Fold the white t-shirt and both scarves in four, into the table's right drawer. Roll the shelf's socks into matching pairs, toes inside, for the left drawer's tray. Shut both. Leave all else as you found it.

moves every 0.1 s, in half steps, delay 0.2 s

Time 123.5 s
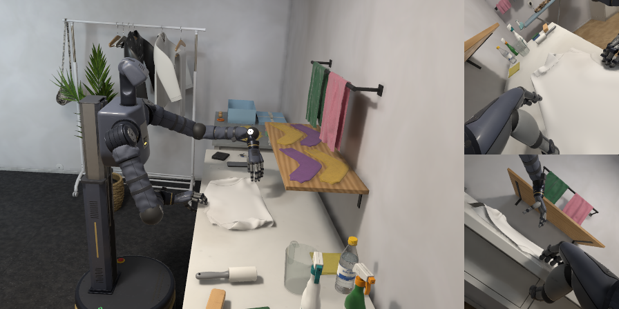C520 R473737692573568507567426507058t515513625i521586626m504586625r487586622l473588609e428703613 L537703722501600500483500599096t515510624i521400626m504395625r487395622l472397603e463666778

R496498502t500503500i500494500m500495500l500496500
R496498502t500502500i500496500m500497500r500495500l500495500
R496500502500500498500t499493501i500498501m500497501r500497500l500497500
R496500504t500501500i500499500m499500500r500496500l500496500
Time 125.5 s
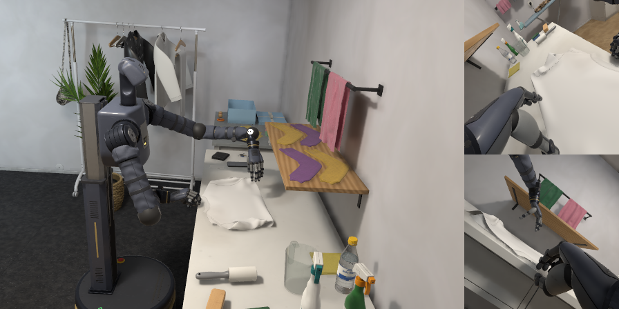C520 R468733692577564508563423506009t516538622i521559625m504564625r488563622l472564609e427703613 L537703722501600500483500599096t515510624i521400626m504395625r487395622l472397603e463666778

R496500502500500498500t501505499i500496499m500498500r500496499l500496500
R498500502500500498500t502520492i499489496m500494498
R502500502t500504500i500496500m500495500r500494500l500494500
R502498504l501494500
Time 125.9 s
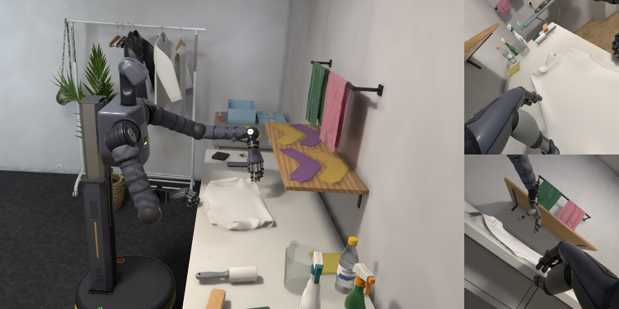C520 R467732691578562508562422507007t515537624i521557625m504560625r488558622l472560609e427703613 L537703722501600500483500599096t515510624i521400626m504395625r487395622l472397603e463665778

Rm500497501r500495500
R502500502t500500501i500497500m500496500r500497500
R502502502t500503500i500496500m500495500l500499500
Rt500504500r500499500
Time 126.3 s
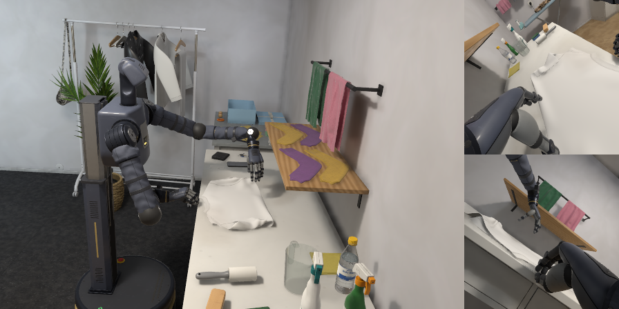C520 R467731692578562508562422506000t515539624i521554625m504555625r488552622l473554609e427703613 L537703722501600500483500599096t515510624i521400626m504395625r487395622l472397603e463665778

Rt501510497i500496498m500498499
Rt503526488i499487494m500494496
Rt504531484i498483492m501492496
Rt503521491i499487495m501495498
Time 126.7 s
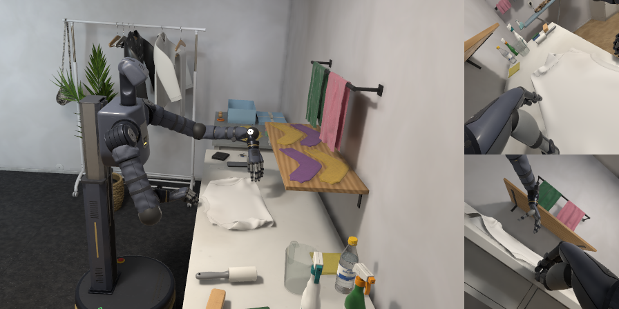C520 R468731692578562508562422506000t515543624i521552625m504551625r487551622l472553609e427703613 L537703722501600500483500599096t515510624i521400626m504395625r487395622l472397603e463665778

Rt502510496i498492497m500497499
Rt501502499i497497499m499498500
R498500502500500502500t500499499i498498499m499500500r500501500l500501500
R496498502t500494500i500501500m500504500r500504500l500504500
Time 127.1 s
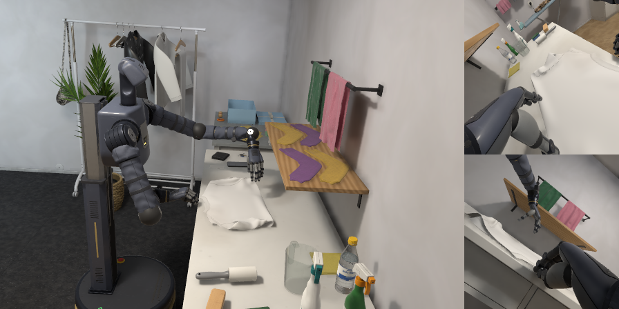C520 R468731692578562508562422506000t514548622i523552625m504551625r487551622l472553609e427703613 L537703722501600500483500599096t515510624i521400626m504395625r487395622l472397603e463665778

R494498503500500502500t500487501i500508500m499509500r500508500l500505500
R494498503500500504500t500489502i500506501m500507501r500506500l500505500
R494498503500500504500t500488502i499509501m500508501r500508500l500507500
R494498501500500504500i499505500l500507500
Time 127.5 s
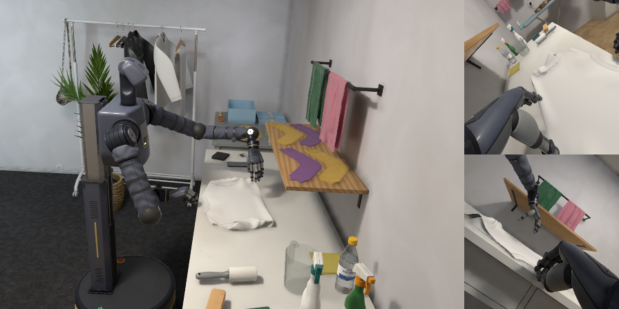C520 R467730692577563508563423506002t514539623i522556625m503556625r487556622l472557609e427703612 L537703722501600500483500599096t515510624i521400626m504395625r487395622l472397603e463665778

R494498501t501494500i499506499m501506500r500506500l500507500
R496498502498500502500t501497500i500503500m500503500r500503500l500504500
R498500504498500502500t501495500i500505500m500505500r500505500l500505500
R502504504500500502500m500504500r500504500l500504500
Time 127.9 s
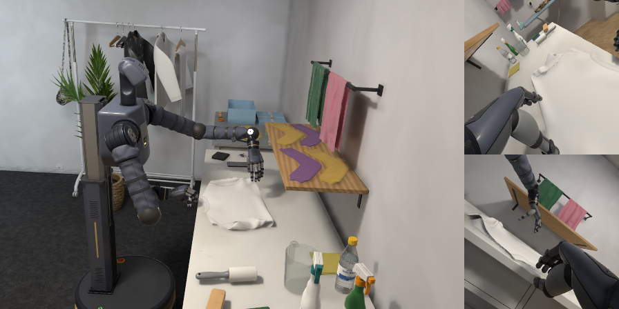C520 R465729692575565508565424507018t514530624i521563625m504563626r487563622l472565609e426703612 L537703722501600500483500599096t515510624i521400626m504395625r487395622l472397603e463665778

Rt500495501i499505500m500506500r500506500l500506500
R504506502500500502500i499503500m500503500r500503500l500503500
Rt500495500i500505500m500505500r500505500l500505500
R504504502t500498500i500502500m500502500r500502500l500502500
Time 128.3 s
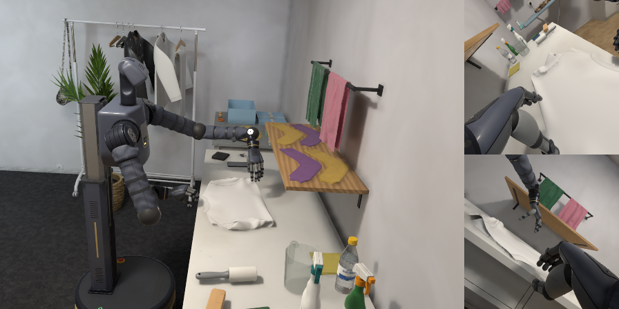C520 R465729692575566508566425507028t515525625i521569626m504568626r487569622l472571609e427703612 L537703722501600500483500599096t515510624i521400626m504395625r487395622l472397603e463665778

R504504502500500502500t500495500i500505500m500506500r500506500l500506500
R506506503t500498500i500502500m500502500r500502500l500503500
Rt500494500i500506500m500506500r500506500l500506500
R504504502t501498500i500502500m500502500r500502500l500502500
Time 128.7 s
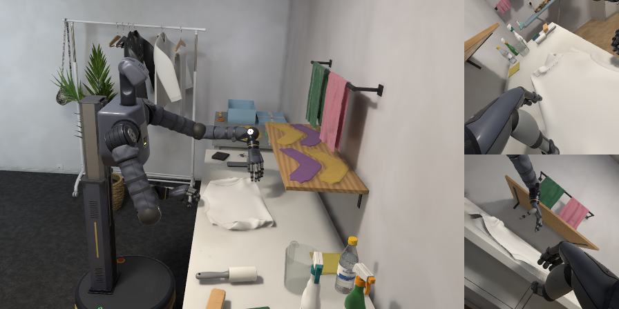C520 R466730692573567508567426507037t514521625i521573626m504573626r487574622l472576610e427703612 L537703722501600500483500599096t515510624i521400626m504395625r487395622l472397603e463665778

R504504502500500502500t501493500i500506500m500506500r500507500l500506500
R504506502t500498500i500502500m500502500r500502500l500502500
R504506502t500493500i500507500m500507500r500507500l500507500
R504504502t500498500i500502500m500502500r500502500l500502500
